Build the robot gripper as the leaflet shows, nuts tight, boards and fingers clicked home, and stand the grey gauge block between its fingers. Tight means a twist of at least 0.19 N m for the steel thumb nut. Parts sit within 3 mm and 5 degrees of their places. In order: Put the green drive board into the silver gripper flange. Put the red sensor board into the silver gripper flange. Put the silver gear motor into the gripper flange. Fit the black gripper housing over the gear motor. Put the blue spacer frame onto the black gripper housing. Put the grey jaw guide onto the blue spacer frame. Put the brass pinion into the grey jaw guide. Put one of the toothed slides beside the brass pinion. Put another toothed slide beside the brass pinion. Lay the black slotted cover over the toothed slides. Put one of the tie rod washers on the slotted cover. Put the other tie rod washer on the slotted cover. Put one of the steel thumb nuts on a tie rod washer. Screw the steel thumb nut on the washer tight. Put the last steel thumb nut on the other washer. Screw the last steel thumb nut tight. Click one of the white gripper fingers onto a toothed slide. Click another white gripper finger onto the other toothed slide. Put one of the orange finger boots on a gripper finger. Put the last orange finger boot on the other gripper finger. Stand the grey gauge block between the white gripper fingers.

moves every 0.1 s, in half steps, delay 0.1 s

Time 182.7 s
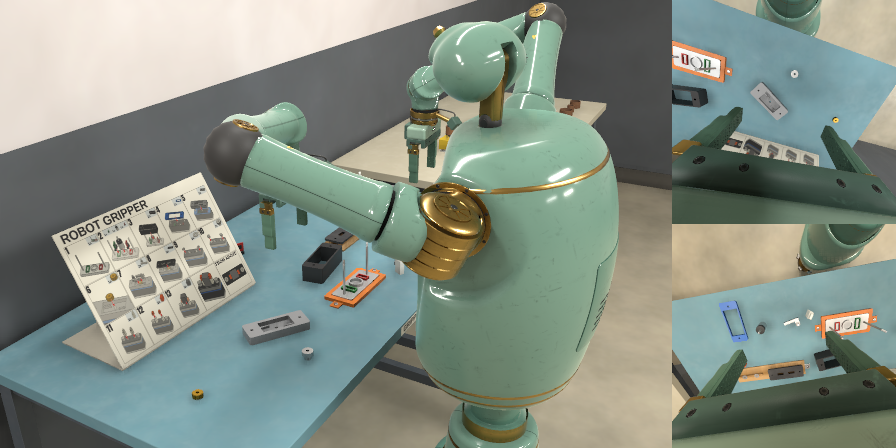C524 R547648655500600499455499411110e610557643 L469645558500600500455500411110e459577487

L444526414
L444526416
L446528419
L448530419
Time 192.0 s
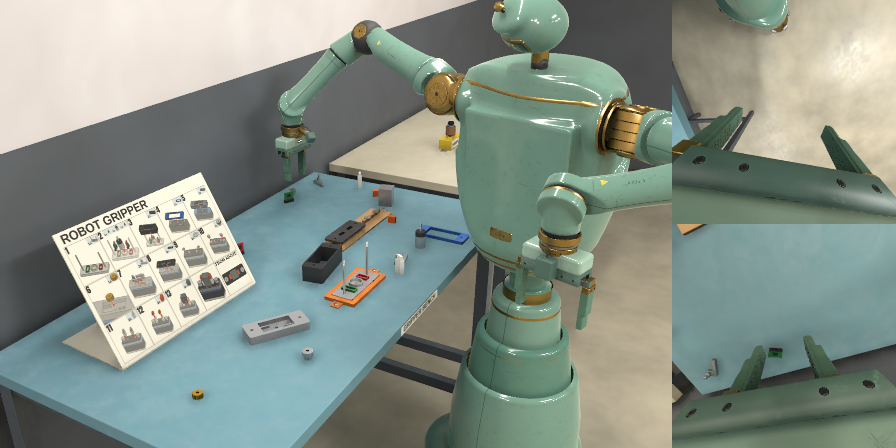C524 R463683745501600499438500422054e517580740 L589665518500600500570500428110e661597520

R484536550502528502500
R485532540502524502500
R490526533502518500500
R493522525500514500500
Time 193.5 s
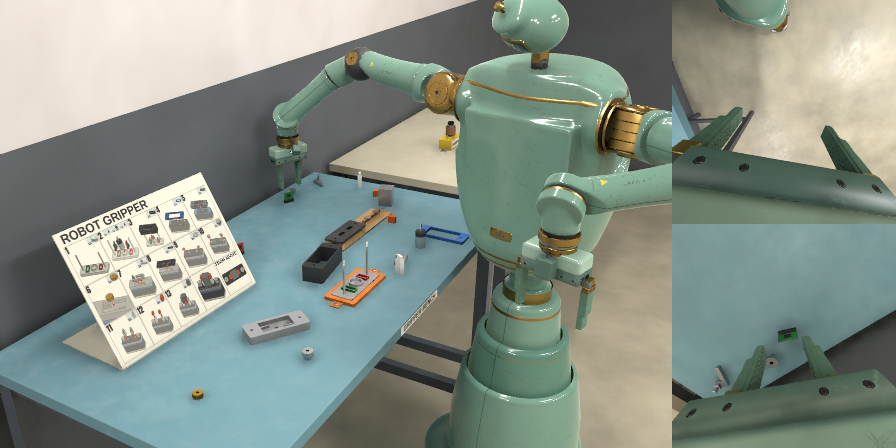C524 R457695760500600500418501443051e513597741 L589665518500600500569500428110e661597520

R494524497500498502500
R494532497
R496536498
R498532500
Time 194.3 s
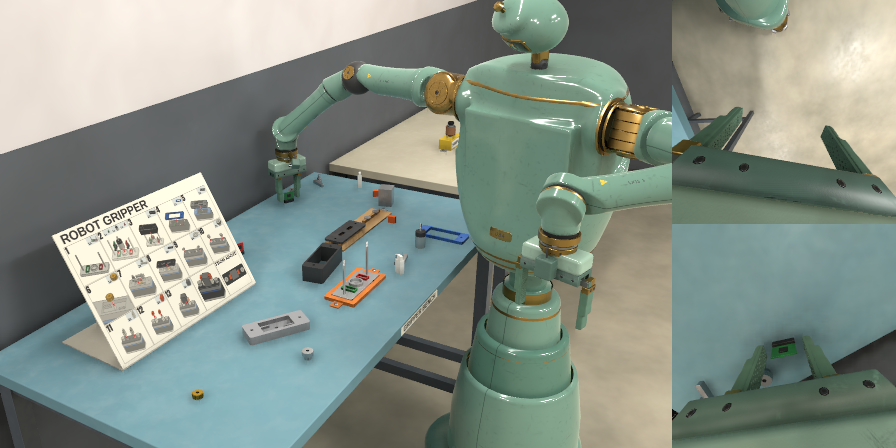C524 R456706759500600500418500443051e511606740 L589665518500600500570500428110e661597520

hold
R500500500500500500469
hold
hold
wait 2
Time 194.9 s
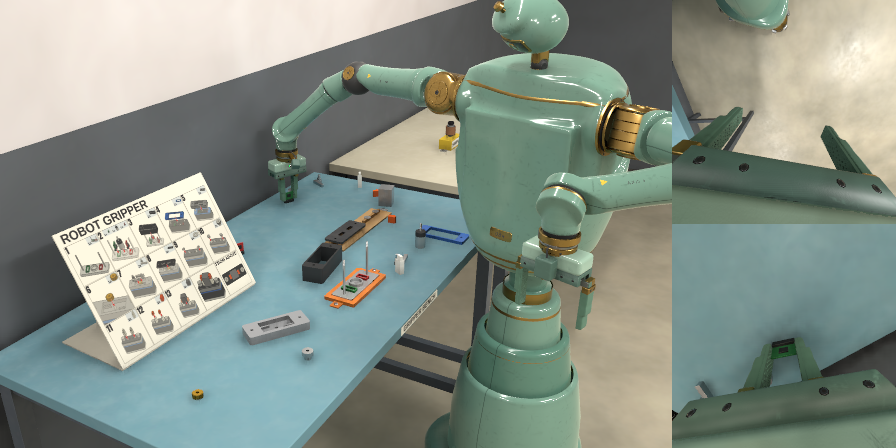C524 R456706759500600500418500443031e511606740 L589665518500600500570500428110e661597520

hold
R500488500
R502476498
R503462492500496500500
R506454483498492500500
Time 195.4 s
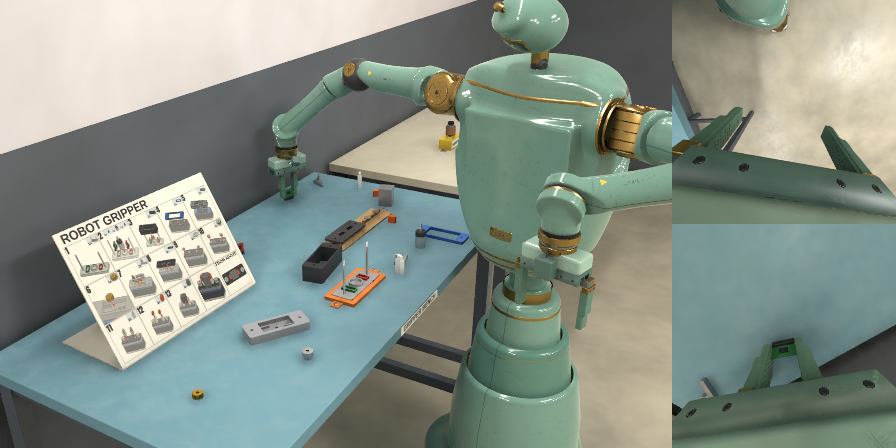C524 R456703759499600500418500442031e511604740 L589665518500600500570500428110e661597520

R513458457498484500500
R523472432500474498500
R527480417500468498500
R528484407498464500500
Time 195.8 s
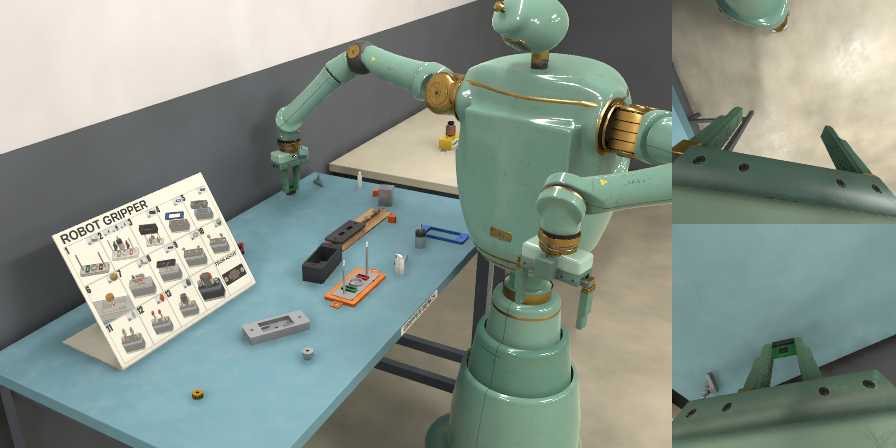C524 R460695748500600501428500430031e514593741 L589665518500600500570500428110e661597520

R529488403498464500500
R529492403498464498500
R529492401500462498500
R529494403500462500500
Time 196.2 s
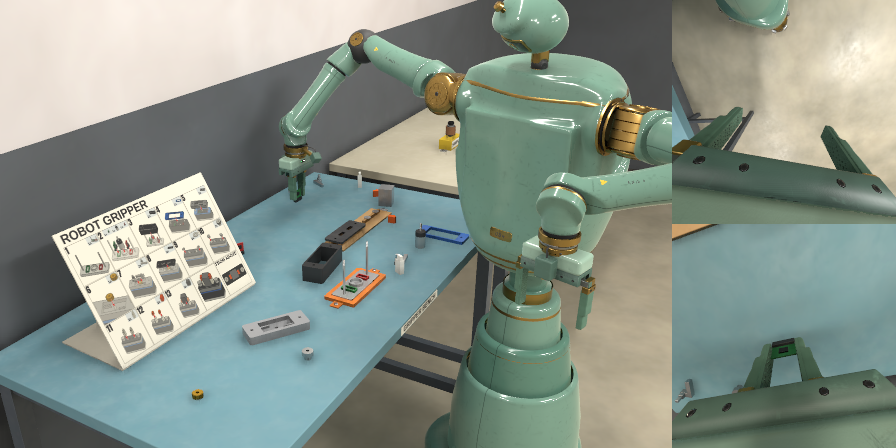C524 R466692727500600500450500413031e515585740 L589665518500600500570500428110e661597520

R529494401498464500500
R529496401498464498500
R530498405500464498500
R530498403498462500500
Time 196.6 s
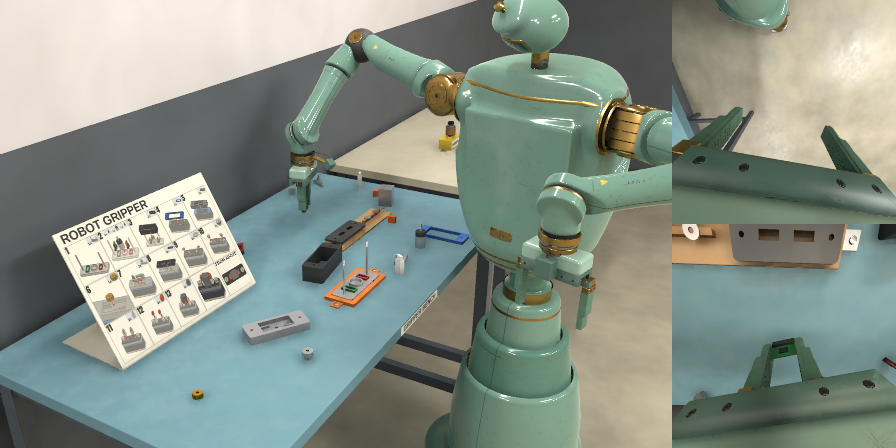C524 R473691706500600500476500403031e513584738 L589665518500600500570500428110e661597520

R529498403498462500500
R531500401500464500500
R531500401500464498500
R531500401500462498500
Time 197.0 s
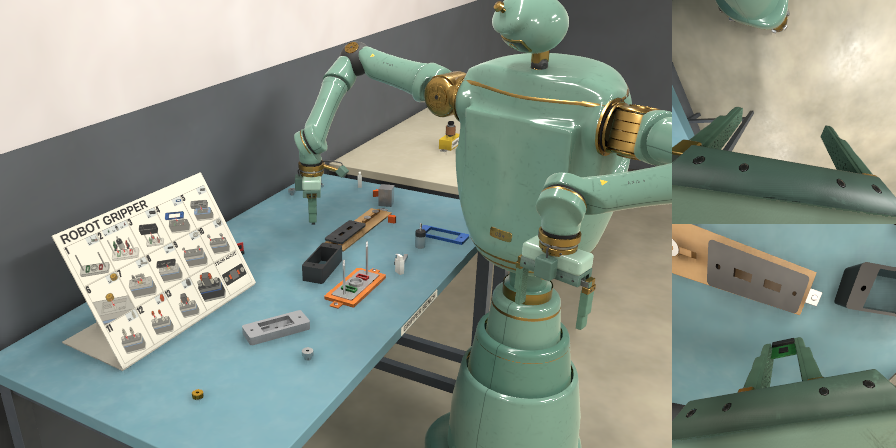C524 R479691684500600500504500400031e509592737 L589665518500600500570500428110e661597520

R529502403498462500500
R528502405498464500500e494642469
R529502403500464500500
R529502401502462502500
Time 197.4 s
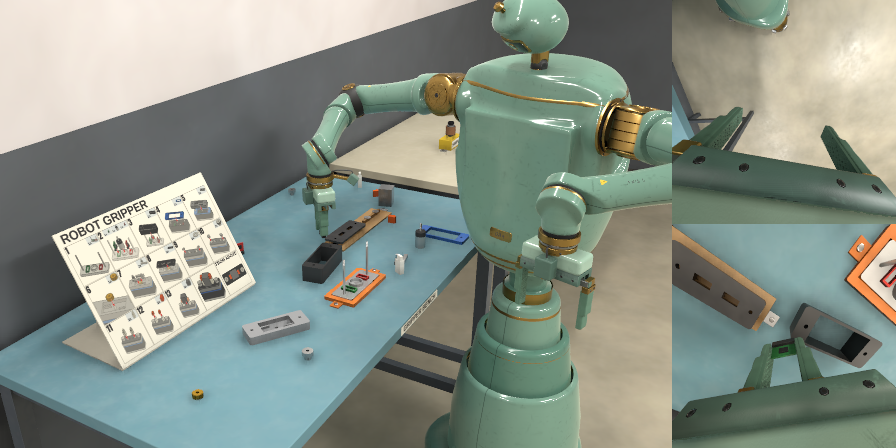C524 R486691664501600499532499405031e507621734 L589665518500600500569500428110e661597520

R531502401500462502500
R530502403500462500500
R530504405500464500500
R528506405500464500500
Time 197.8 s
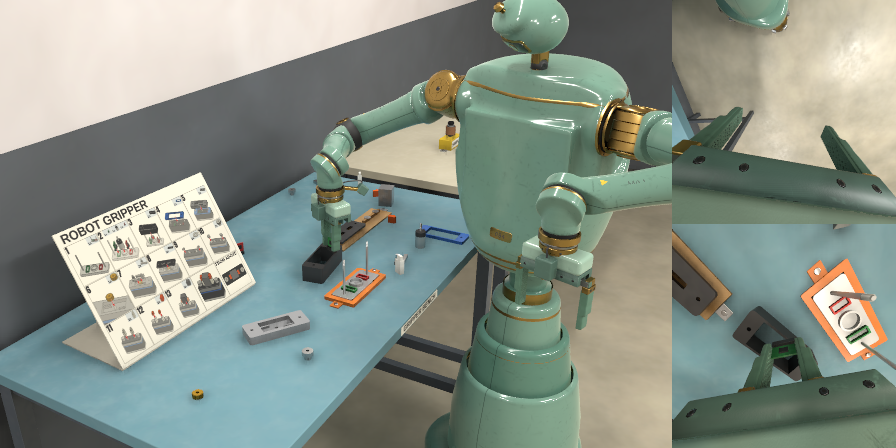C524 R492691642500600500557500418031e504640716 L589665518500600500570500428110e661597520

R527506411500466500500
R526506419500468500500
R523506430498472500500e507528430
R517508442498478500500e511524443
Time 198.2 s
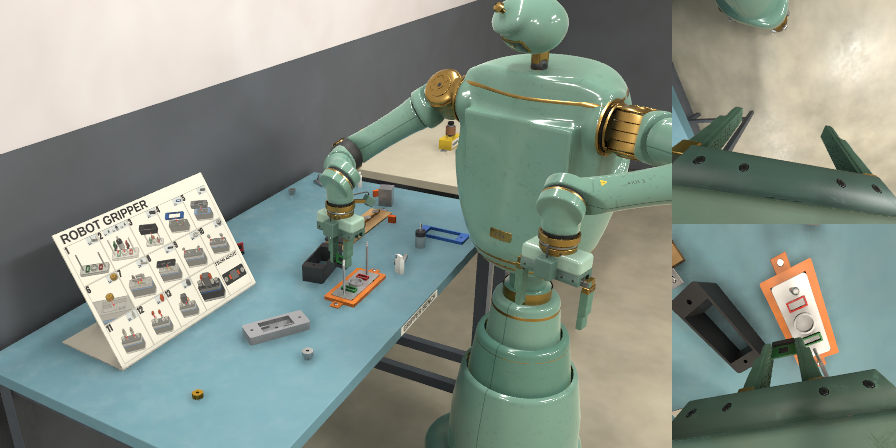C524 R498693623500600501576500435031e502648696 L589665518500600500570500428110e661597520

R514508453498482502500e510516455
R512508465500486502500e509512465
R509508477500492500500
R504508486500496500500
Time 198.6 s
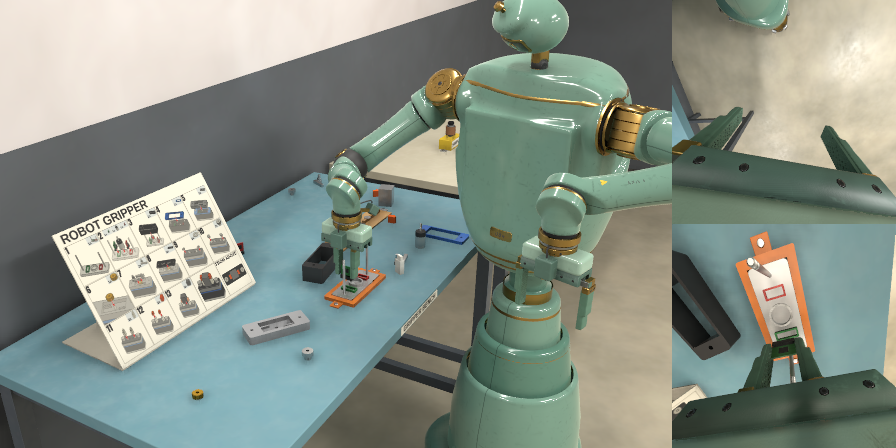C524 R501695614500600500584500445031e504652686 L589665518500600500570500428110e661597520

hold
hold
hold
hold
hold
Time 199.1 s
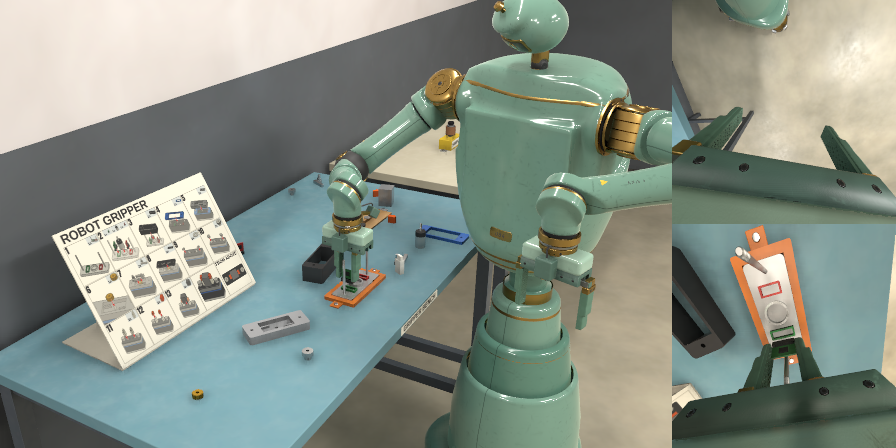C524 R501696612500600500584500446031e505653684 L589665518500600500570500428110e661597520

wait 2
R503504504498498500500
R505510507496496499500
R505516507496496499500
R503518506
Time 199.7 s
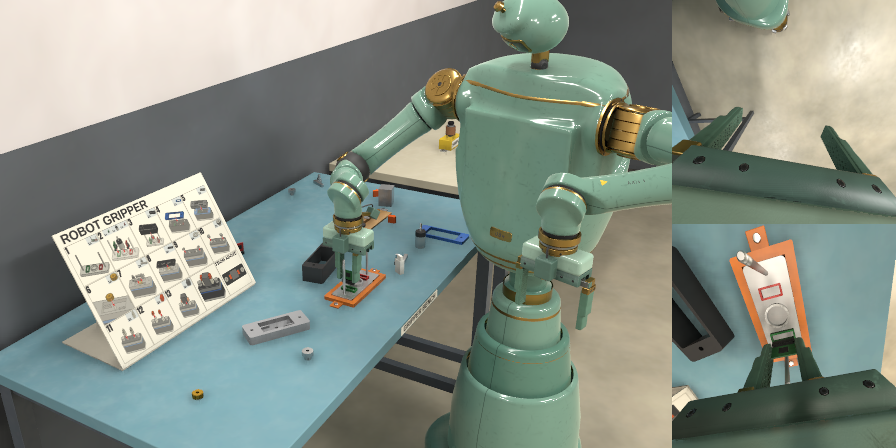C524 R502697613500600498585499448031e505654685 L589665518500600500569500428110e661597520

R501514504
R500508500498500500500
R502506500
R502506500
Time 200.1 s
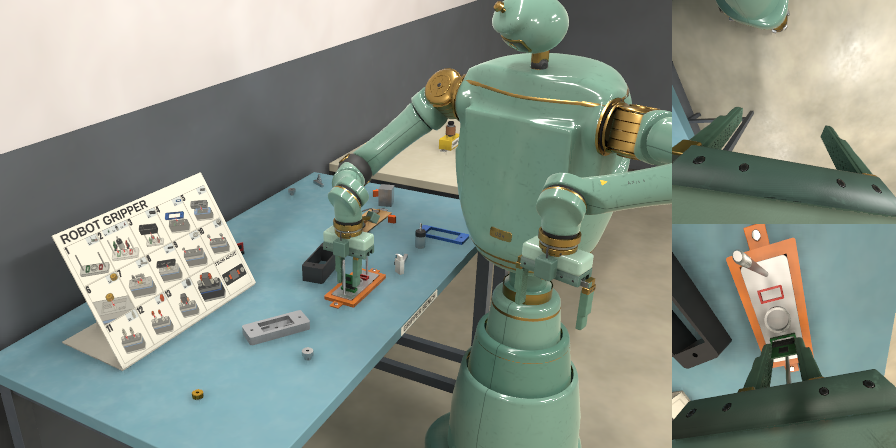C524 R502700614500600497586498448031e507656687 L589665518500600500570500428110e661597520

R500506500
R500506500
hold
hold
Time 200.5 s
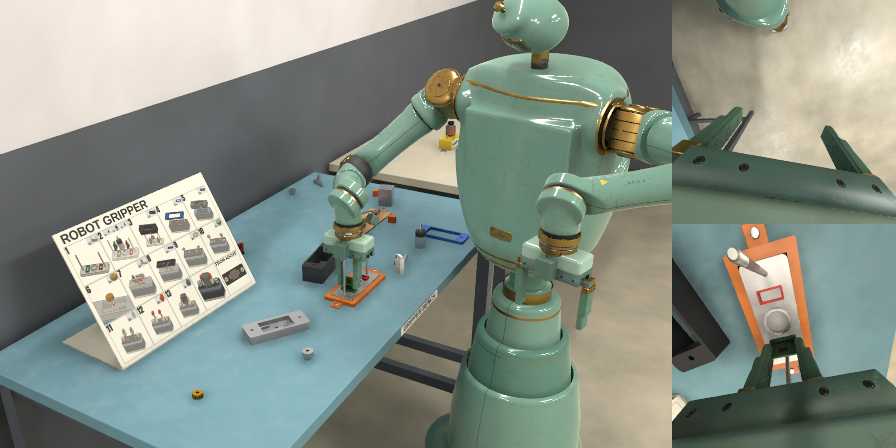C524 R502701614500600497585498448031e508657687 L589665518500600500570500428110e661597520

hold
R502506500
R502512500
R502516502
R502520502
hold
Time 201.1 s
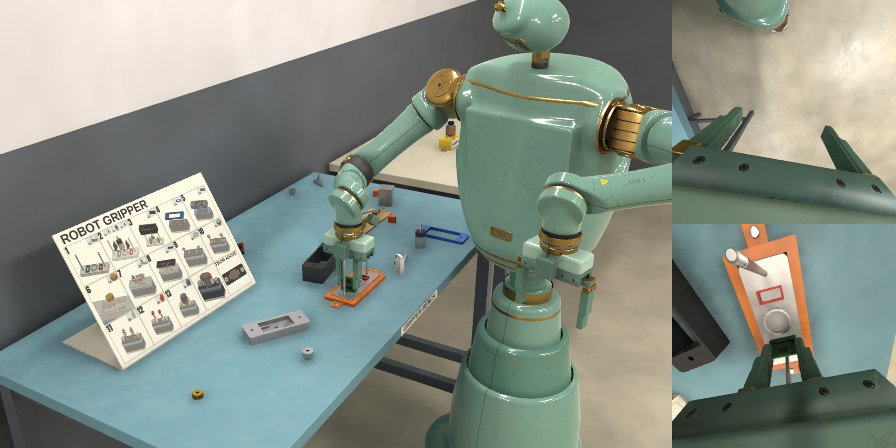C524 R502702614500600497586499448031e508657687 L590665518500600500570500428110e661597520

hold
R502512500
R502504500
R502500500
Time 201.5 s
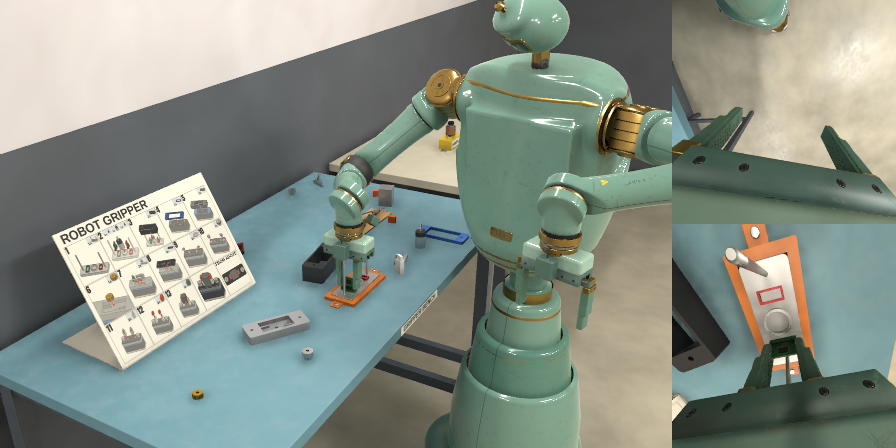C524 R502702614500600498586499448031e508657687 L589665518500600500570500428110e661597520

R502496500
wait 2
R500496500
hold
R500496500500500500511
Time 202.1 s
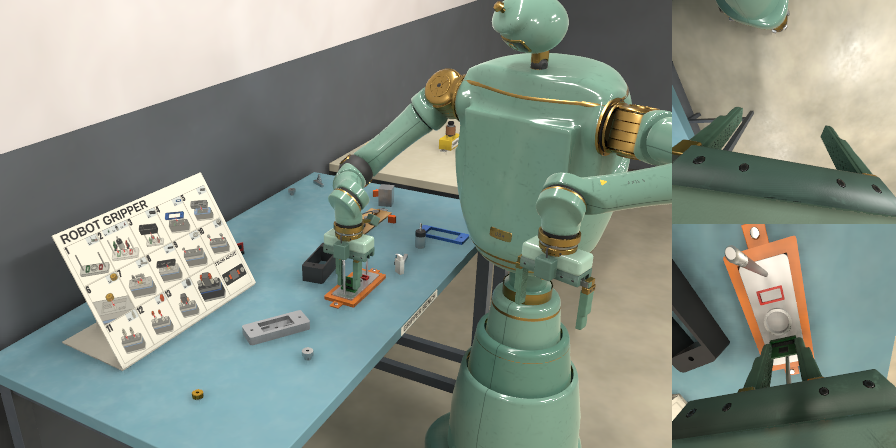C524 R502702614500600497586498448031e508656687 L589665518500600500569500428110e661597520

hold
hold
hold
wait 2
R502490502
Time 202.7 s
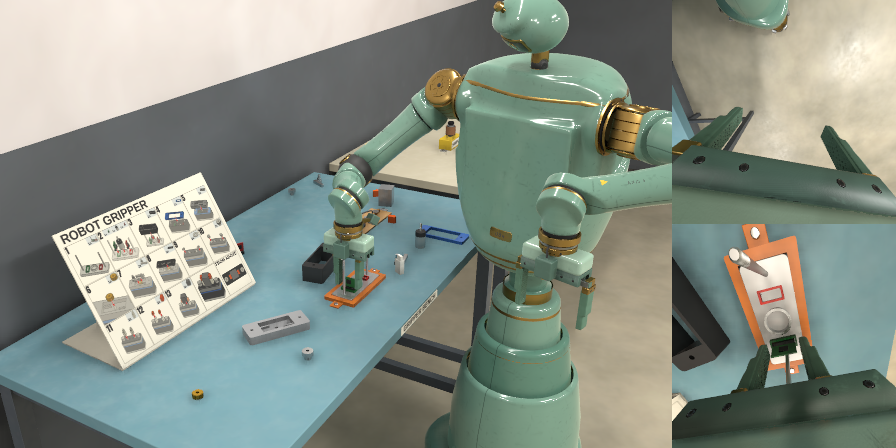C524 R502701614500600497586498448042e507656687 L589665518500600500570500428110e661597520

R502476502
R500456500e484482496
R500436500e477470493
R498418502e465452493
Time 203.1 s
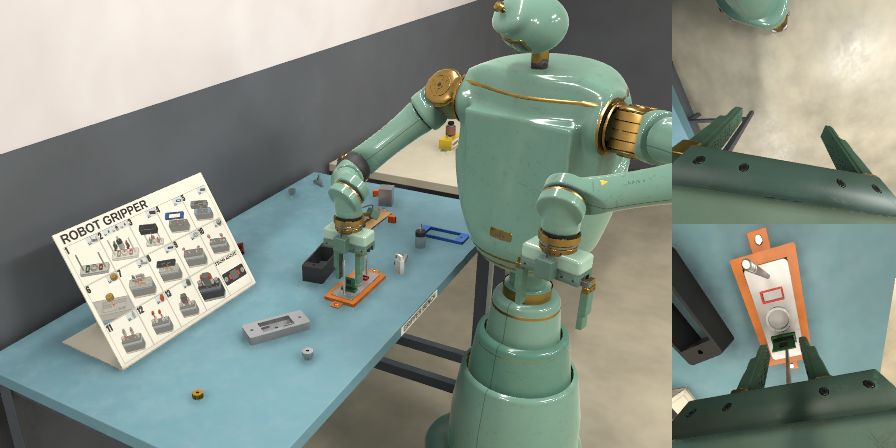C524 R502696614500600497586499448042e505654687 L589665518500600500569500428110e661597520

R491410507500496500500e460440499
R464432528502484500500e471454519
R435466550502474498500e489476541
R417490564502466498500e502492551
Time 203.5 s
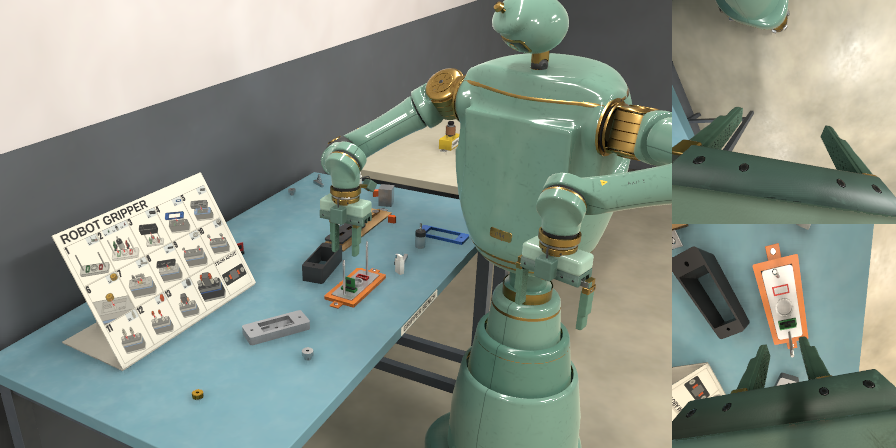C524 R498679616499600497588499453042e498644688 L589665518500600500569500428110e661597520

R413502566502464500500e508500547
R415508564502464500500e509506539
R415510566502464502500e510508534
R413514566502464502500e513512526
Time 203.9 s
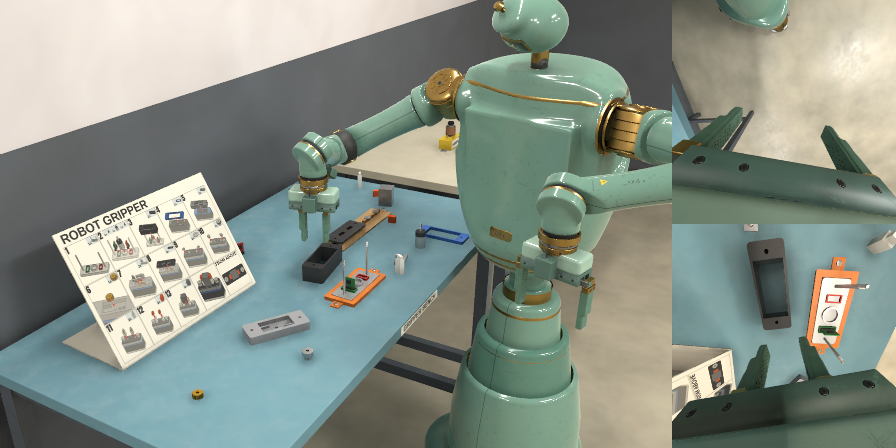C524 R480679630501600498597499478042e499643698 L589665518500600500570500428110e661597520

R413516566502466502500e512512514
R415518566502466502500e509514505
R415518564502464502503e506512497
R413520564502464502500e502508486
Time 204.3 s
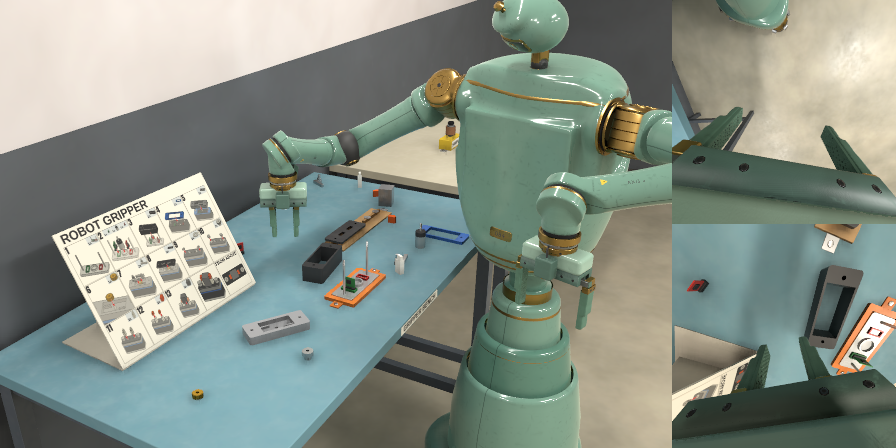C524 R461682644501600498600499504042e502646702 L589665518500600500570500428110e661597520

R415524564502466502500e499504480
R422524561502468502500e493498477
R428522555504470502500
R437520548504474502500
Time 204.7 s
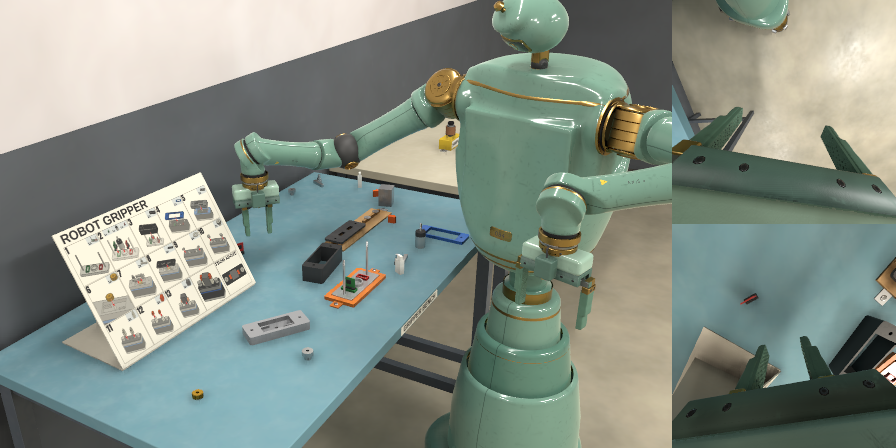C524 R443687658501600498595499530045e501646698 L589665518500600500570500428110e661597520

R447520540502478502500
R458518531501482504500
R467516524501486504500
R478512517502492502500
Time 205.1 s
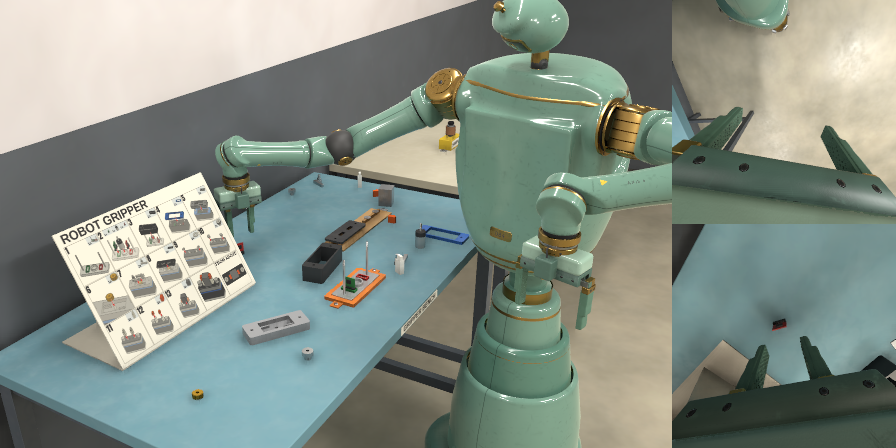C524 R431692666501600499589499546045e498641693 L589665518500600500569500428110e661597520

R489510509502496502500
R496506503
hold
R500500500
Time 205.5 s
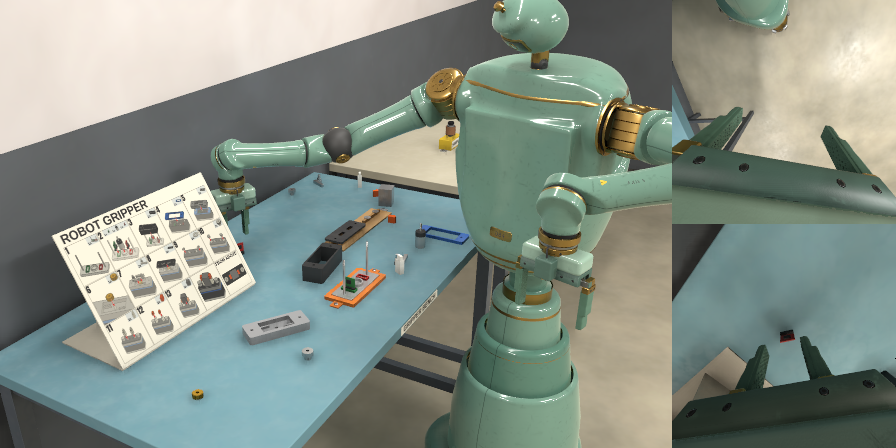C524 R428694669500600500587500550045e497640691 L589665518500600500570500428110e661597520

hold
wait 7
R502506500
R506514499
R510524499
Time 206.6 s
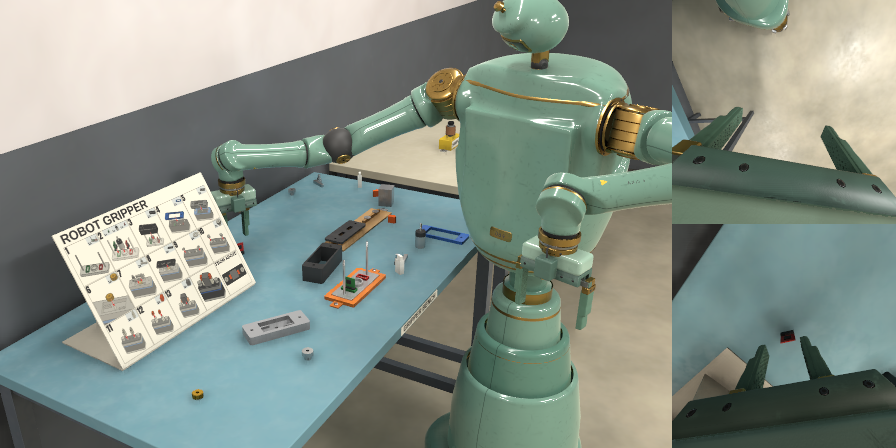C524 R428695669500600500587500549045e497640691 L589665518500600500569500428110e661597520

R510534499
R504536499
R502534498
R500524500
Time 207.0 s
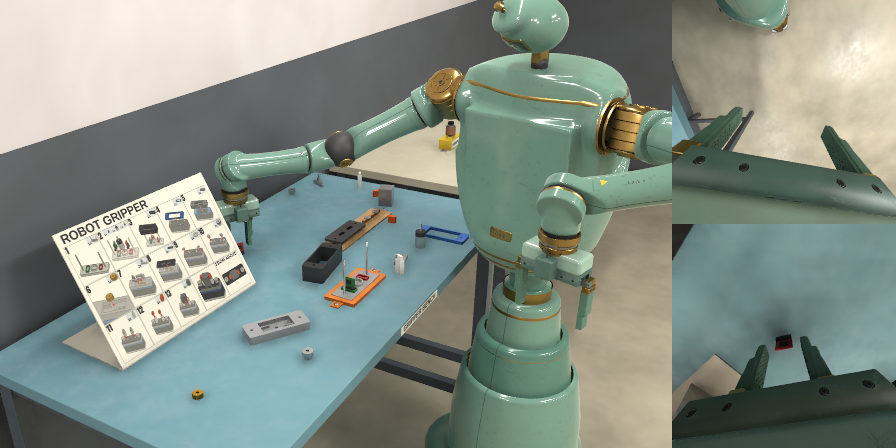C524 R430703668500600500587500549045e498642691 L589665518500600500570500428110e661597520

R500514500
R500506500
hold
hold
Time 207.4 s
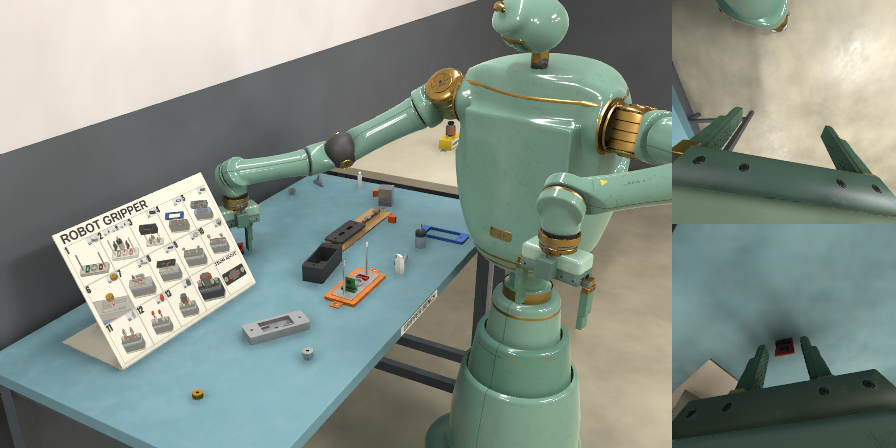C524 R430706668500600500587500549045e498643690 L589665518500600500570500428110e661597520

R502498502500500500467
hold
hold
hold
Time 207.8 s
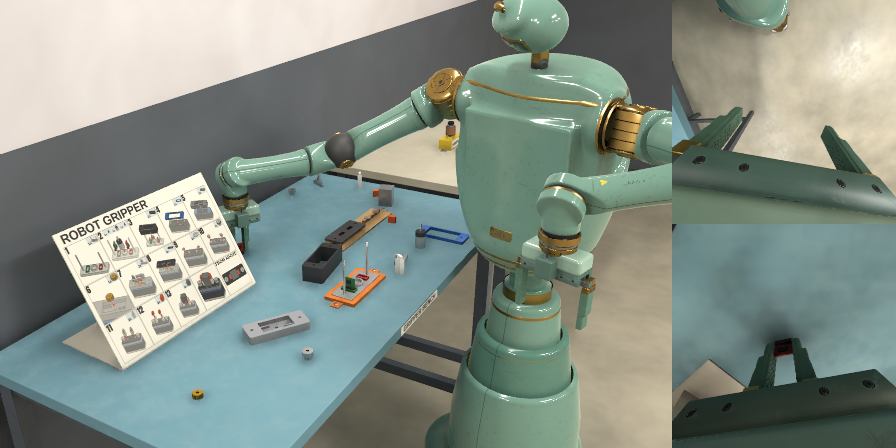C524 R430706668500600500587500549023e498643690 L589665518500600500570500428110e661597520

hold
R500498500
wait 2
R502490500
R504480499
R517466490
R533456478498500500500
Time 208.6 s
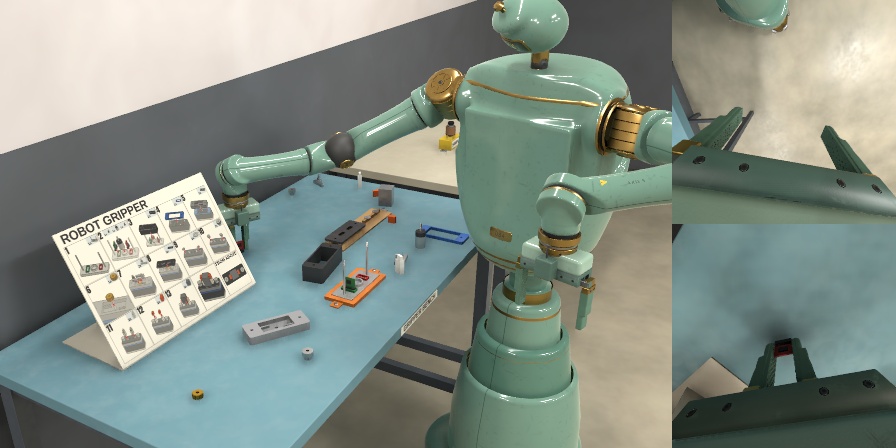C524 R430703668500600500587500549023e498643691 L589665518500600500570500428110e661597520

R555456467
R570462458
R574474455
R570484456
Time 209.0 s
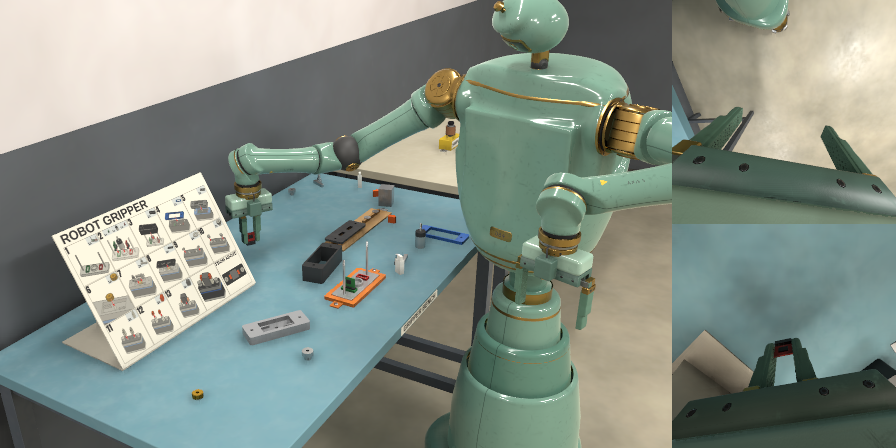C524 R440694662498600500587501549023e503648699 L589665518500600500570500428110e661597520

R557494465
R546502474
R528506483
R515508492
